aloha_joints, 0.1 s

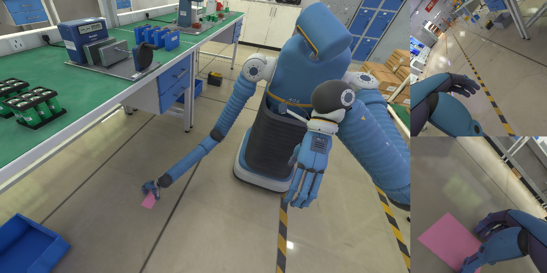R joints 32 14 19 76 -26 -71 77, 619 -677 14, 0 -4 -100, 1 -100 4, 79, tips 15 -7 141, 23 87 142, 6 87 142, -11 88 137. L joints 103 16 -51 108 42 -116 62, 777 -35 768, 0 0 -100, -100 0 0, 116, tips 15 27 139, 23 -111 142, 6 -111 142, -10 -112 137. Torso joints 21. Camera 1154 -184 1181, -72 -21 -67, -35 93 8
[1.804, 0.278, -0.897, 1.886, 0.739, -2.019, 1.091, 1.00, 0.015, 0.027, 0.139, 0.023, -0.111, 0.142, 0.006, -0.111, 0.142, -0.010, -0.112, 0.137, 0.553, 0.244, 0.339, 1.328, -0.453, -1.233, 1.338, 0.68, 0.015, -0.007, 0.141, 0.023, 0.087, 0.142, 0.006, 0.087, 0.142, -0.011, 0.088, 0.137, 0.021]

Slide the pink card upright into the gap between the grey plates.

[1.804, 0.278, -0.897, 1.885, 0.739, -2.020, 1.091, 1.00, 0.015, 0.027, 0.139, 0.023, -0.111, 0.142, 0.006, -0.111, 0.142, -0.010, -0.112, 0.137, 0.555, 0.248, 0.340, 1.321, -0.454, -1.227, 1.339, 0.66, 0.015, -0.004, 0.142, 0.024, 0.087, 0.142, 0.006, 0.087, 0.142, -0.011, 0.088, 0.137, 0.021]
